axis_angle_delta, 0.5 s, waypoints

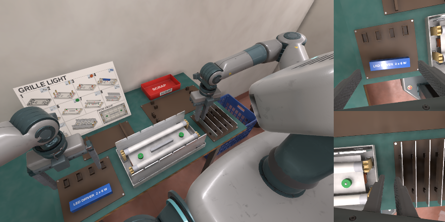R 441 -221 91, 0 0 -100, -19 -98 0, 22. L 394 343 167, 0 0 -100, 0 -100 0, 128. Base. Camera 54 221 734, 57 -37 -73, -51 -86 3

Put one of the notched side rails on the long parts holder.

right position: 3.5 12.9 3.0; rotation: 0.01 0.00 -1.00 43.3
left position: 0.0 0.1 0.0; rotation: -0.59 -0.80 -0.13 0.1
base: 0.0 0.0 0.0
